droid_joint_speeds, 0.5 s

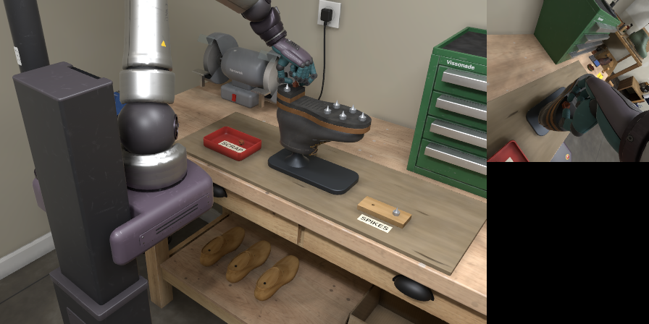R joints -41 30 -39 96 -22 51 86, 560 -1 239, 0 0 -100, 42 -91 -1, 9, tips 18 30 106, 18 62 108, 7 45 63, -10 42 56, -22 42 51. Torso joints 774. Base. Camera -453 -669 727, 66 55 -51, 65 -76 1

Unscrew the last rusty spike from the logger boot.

[0.40, 0.60, -0.11, -0.94, 0.83, 1.41, 1.27, 0.85, 0.000, -0.003, 0.000, -0.001, 0.007, -0.002, -0.002, -0.003, 0.021, 0.000, -0.002, 0.016, -0.001, -0.001, 0.012, 0.001, 0.000, 0.000, 0.000]
